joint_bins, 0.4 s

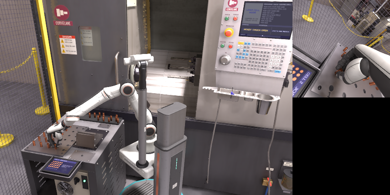R joints -60 18 104 -52 29 53, 439 554 894, 9 4 -99, 81 58 10, 4, tips 21 53 176, 34 77 178, 8 80 179, -14 61 79, -31 60 72. Torso joints 411. Base. Camera -1005 972 1863, 68 -61 -40, -66 -75 1

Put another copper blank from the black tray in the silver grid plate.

128 129 128 127 127 129 5 128 115 132 129 133 130 128 136 131 128 128 128 128 128 128 128 128 128 128
